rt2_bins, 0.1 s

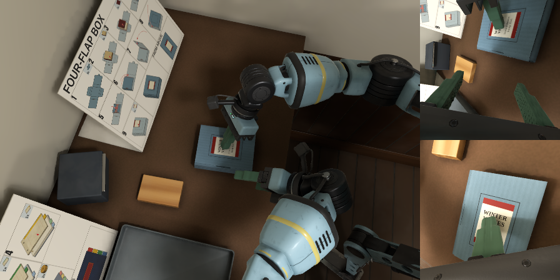R 637 8 49, 3 48 -88, 79 -55 -28, 0. L 523 74 109, 73 16 -66, -60 -31 -74, 80. Base. Camera 487 335 943, 20 -32 -93, -82 -58 3

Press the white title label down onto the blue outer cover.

0 127 128 131 128 128 128 254 128 128 128 128 128 128 71 128 128 128
